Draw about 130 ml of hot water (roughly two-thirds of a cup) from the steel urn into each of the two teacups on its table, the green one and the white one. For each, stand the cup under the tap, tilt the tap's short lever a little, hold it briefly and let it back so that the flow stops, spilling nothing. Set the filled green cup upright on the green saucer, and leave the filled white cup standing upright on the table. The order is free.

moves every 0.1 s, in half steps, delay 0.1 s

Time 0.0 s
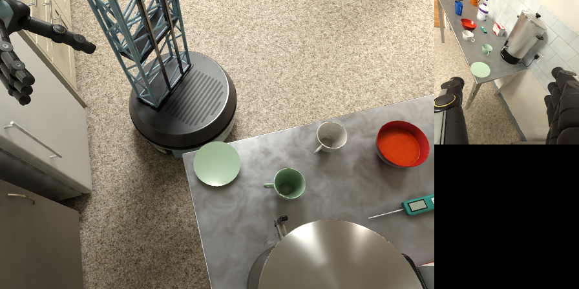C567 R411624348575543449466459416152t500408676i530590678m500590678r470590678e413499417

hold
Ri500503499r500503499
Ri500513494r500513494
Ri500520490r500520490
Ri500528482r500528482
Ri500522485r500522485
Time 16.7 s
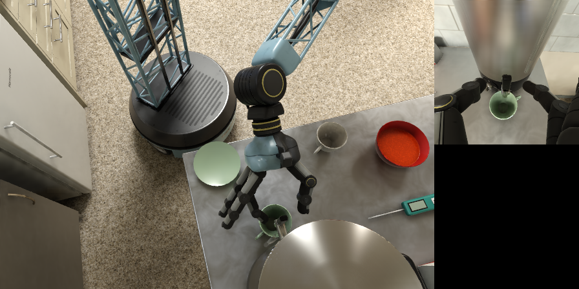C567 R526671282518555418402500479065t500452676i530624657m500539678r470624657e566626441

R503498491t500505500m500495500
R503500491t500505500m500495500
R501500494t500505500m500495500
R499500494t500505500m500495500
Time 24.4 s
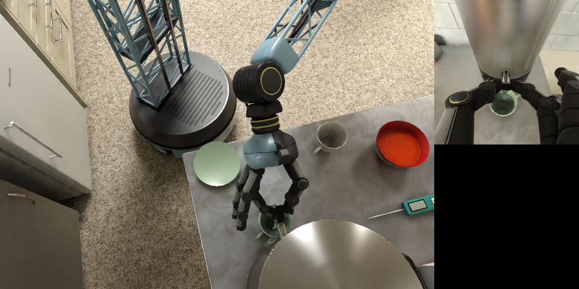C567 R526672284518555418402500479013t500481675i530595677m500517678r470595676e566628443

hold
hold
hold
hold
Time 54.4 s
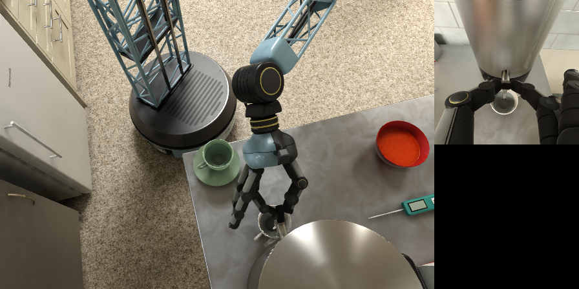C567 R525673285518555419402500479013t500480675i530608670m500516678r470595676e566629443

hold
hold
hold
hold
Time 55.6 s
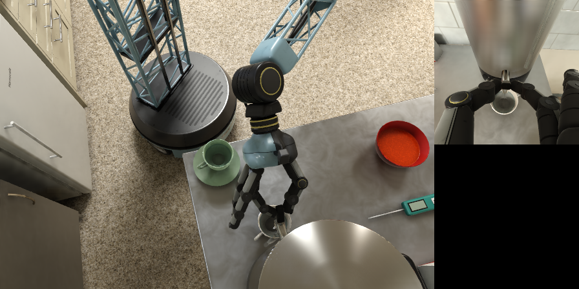C567 R525673285518555419402500479013t500480675i530608670m500516678r470595676e566629443

hold
hold
hold
hold
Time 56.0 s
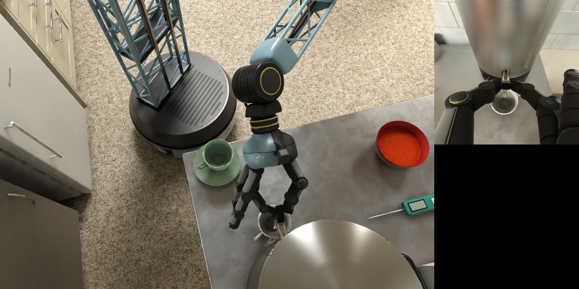C567 R525673285518555419402500479013t500480675i530608670m500516678r470595676e566629443

hold
hold
hold
R503496495
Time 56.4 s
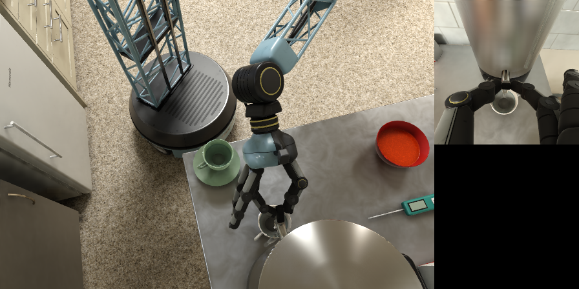C567 R525673285518555419402500479013t500480675i530608670m500516678r470595676e566629443

R504492487
R505492481e498498486
R505492481
R505496479
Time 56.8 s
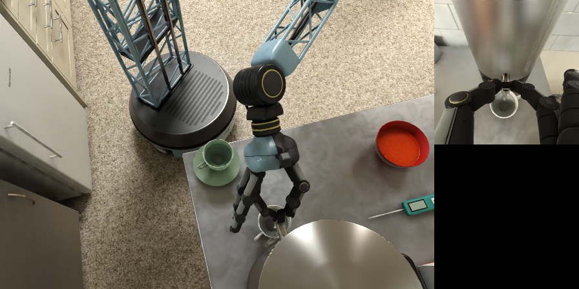C567 R526672282518556419402500479013t500480675i530608670m500516678r470595676e565628441

R505498479
R504498485
hold
hold
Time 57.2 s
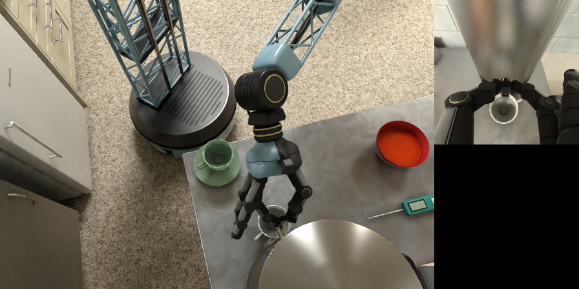C567 R527671279518556419402500478013t500480675i530608670m500516678r470595676e565627439

Rt500507498m500488496
R502498498t500502499m500496499
Rt500499500m500501500
R501498496
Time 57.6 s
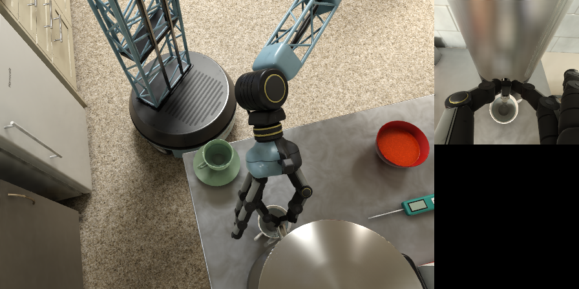C567 R527671279518556419402500478014t500480675i530608670m500517678r470595676e565627439

Rt500499500
Rt500499500m500500499
Rt500497500m500502500
R498498502t500492500i500505496m500509500r500510495
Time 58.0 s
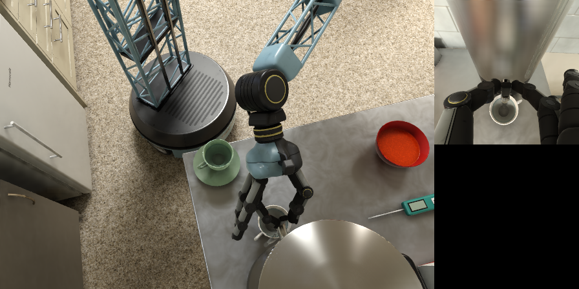C567 R527671279518555419402500478017t500478676i530608670m500518678r470595676e565627438

R496498513t500489500i500509494m500512500r500517491
R494498527t500487500i500509493m500513500r500517490
R491494542t500487500i500512491m500512500r500514490
R490488548t500487500i500509492m500511500e509504539
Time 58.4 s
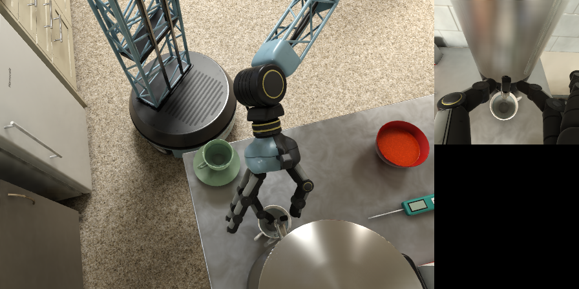C567 R526671283518555419402500478040t500467676i530616664m500530678r470611668e565627440

R488482551t500488500i500507494m500511500r500508494
R488480551t500488500m500511500
R488476549t500487500m500512500r500508494
R490474548t500487500m500512500r500505496
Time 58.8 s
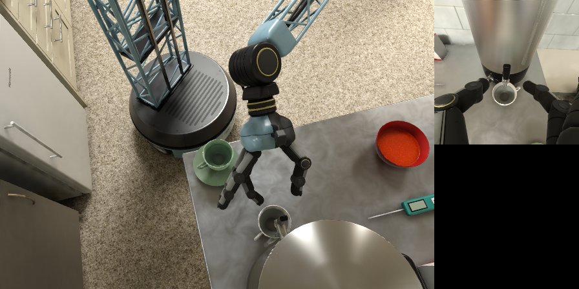C567 R523667293518555419402500478066t500454676i530624657m500543678r470617664e567626449

R490470546t500487500m500512500r500505496
R491470544t500487500m500512500r500505495e508484535
R492474536t500487500m500512500r500505495e504490526
R494480527t500490500m500510500r500505496
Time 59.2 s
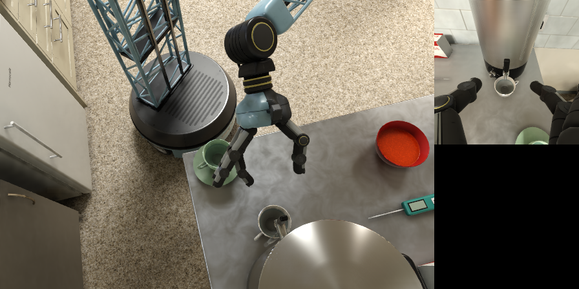C567 R521660304518555419402500478098t500438676i530624657m500559679r470620661e569622458

R494488515t500494500r500503497
R499496504500500498500r500505496
Rt500499500r500502498
hold
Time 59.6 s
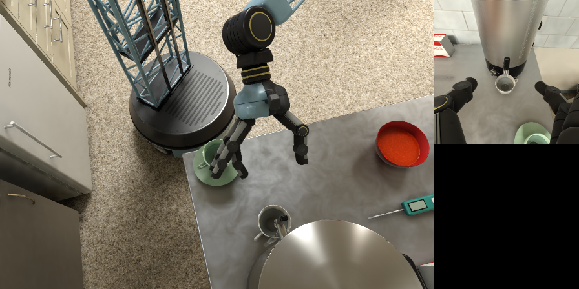C567 R521659306518555419402501478109t500433676i530624657m500565679r470624658e570621459

hold
hold
hold
hold
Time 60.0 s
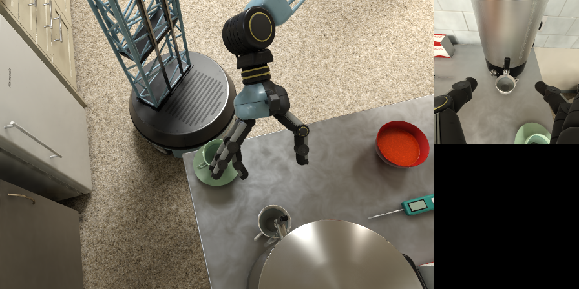C567 R521659306518555419402501478109t500432676i530624657m500565679r470625657e570621459

hold
hold
hold
hold
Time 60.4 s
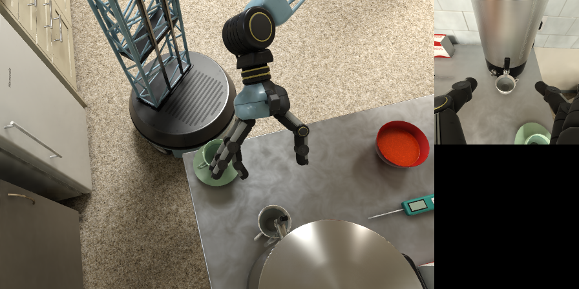C567 R521659306518555419402501478109t500432676i530624657m500565679r470625657e570621459

hold
hold
hold
hold
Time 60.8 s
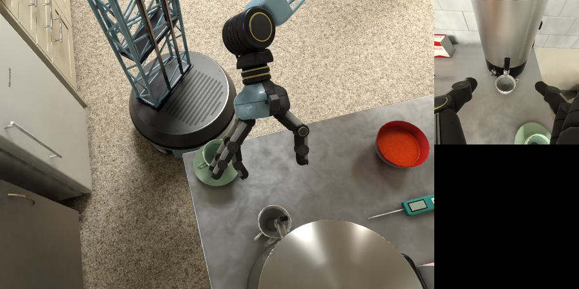C567 R521659306518555419402501478109t500432676i530624657m500565679r470625657e570621459

done
